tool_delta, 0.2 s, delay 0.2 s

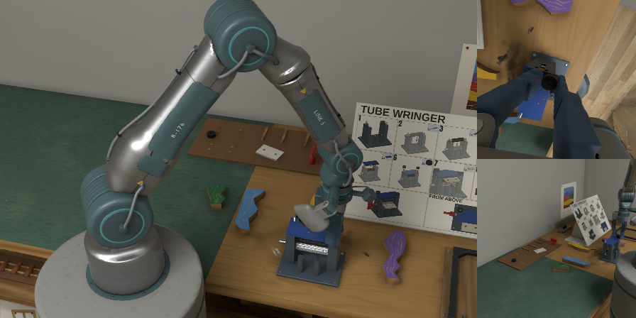R 180 1114 1119, -1 100 0, -28 0 -96, 25. Base. Camera 1238, -2 62 79, 100 3 0

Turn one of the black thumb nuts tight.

R491496500501500591489 B500500500
